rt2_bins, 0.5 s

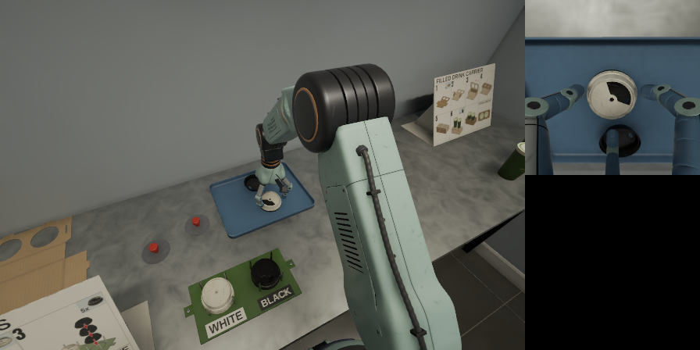R 518 -72 51, -1 0 -100, 51 86 0, 82, tips 0 -49 147, 42 25 146, -42 25 147. Base. Camera 46 176 685, 64 -30 -71, -42 -91 0

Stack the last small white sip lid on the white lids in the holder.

0 128 128 114 128 128 128 139 128 133 128 124 126 128 132 126 128 128 128 128
